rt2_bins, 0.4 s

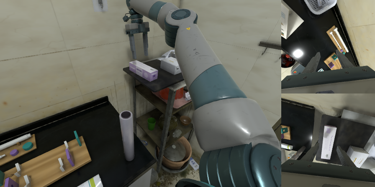R 677 -537 1138, -17 0 -99, -3 -100 0, 77. L 628 479 1056, 28 -29 -92, 80 -46 39, 70. Base. Head -41 35. Camera 122 -56 1384, 61 -53 -58, -65 -76 0

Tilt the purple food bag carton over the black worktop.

0 124 129 86 128 128 128 103 128 128 128 128 128 128 116 128 128 128 128 128
